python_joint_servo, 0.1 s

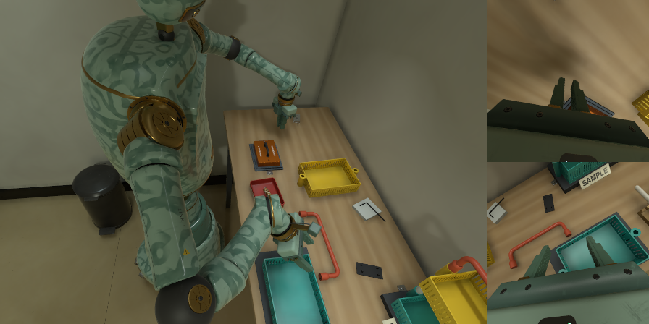R joints 52 70 -80 129 42 -81 -71, 434 -322 141, 63 -13 -77, -19 -98 1, 69. L joints 46 55 -60 99 92 -97 -82, 431 322 65, 1 -2 -100, 50 -87 2, 14. Torso joints 390. Base. Camera 209 -665 861, 5 68 -73, 100 0 7
right.servo_j([0.913, 1.229, -1.395, 2.260, 0.730, -1.417, -1.246])
right.gripper.move(0.069)
left.servo_j([0.797, 0.961, -1.053, 1.724, 1.609, -1.685, -1.438])
left.gripper.move(0.014)
torso.move(0.390)
base.move(0.000, 0.000, 0.000)

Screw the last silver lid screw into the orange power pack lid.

left.servo_j([0.826, 0.946, -1.040, 1.611, 1.628, -1.680, -1.094])
